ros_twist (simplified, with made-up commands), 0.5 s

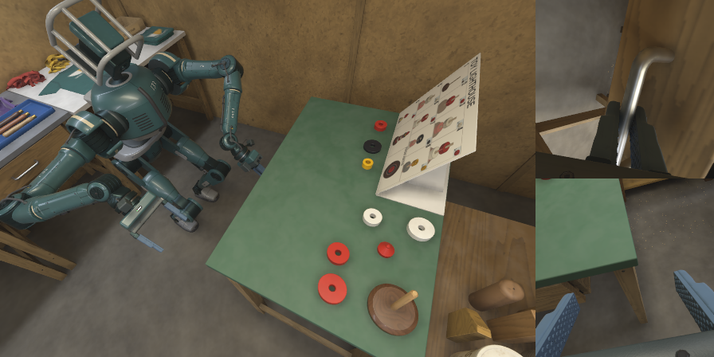R 535 -378 893, 76 -1 -65, 0 -100 0, 94. L 602 27 696, 71 0 -71, 71 0 71, 12. Base. Camera 987 -480 1506, -37 49 -79, 88 46 -13

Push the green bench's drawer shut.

right_twist: {linear: {x: 0.000, y: 0.000, z: 0.000}, angular: {x: 0.00, y: 0.00, z: 0.00}}
right_gripper: {position: 0.094}
left_twist: {linear: {x: 0.014, y: 0.000, z: 0.000}, angular: {x: 0.00, y: 0.00, z: 0.00}}
left_gripper: {position: 0.008}
cmd_vel: {linear: {x: 0.000, y: 0.000}, angular: {z: 0.000}}
